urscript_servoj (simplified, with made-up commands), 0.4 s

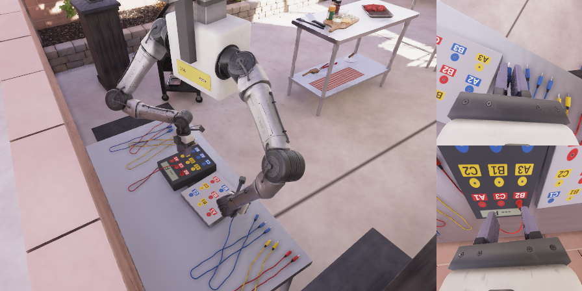R joints 45 18 -118 125 21 -88 121, 169 -23 155, 17 8 -98, 0 100 8, 44. L joints 55 59 -123 98 101 -61 36, 161 361 106, -72 -15 -67, -14 99 -7, 11. Torso joints 630. Base. Camera 768 846 1163, -50 -53 -68, -71 70 -2
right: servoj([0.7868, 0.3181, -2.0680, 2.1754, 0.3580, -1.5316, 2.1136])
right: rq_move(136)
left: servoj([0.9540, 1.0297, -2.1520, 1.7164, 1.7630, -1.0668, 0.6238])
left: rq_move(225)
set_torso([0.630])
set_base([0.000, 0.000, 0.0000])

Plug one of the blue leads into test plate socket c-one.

right: servoj([0.8114, 0.5004, -1.9981, 2.2831, 0.6047, -1.3475, 2.0739])
left: servoj([1.0383, 1.1680, -2.1216, 2.0636, 1.3864, -1.0084, 0.8719])
left: rq_move(255)
set_torso([0.629])
set_base([0.000, 0.000, -0.0004])
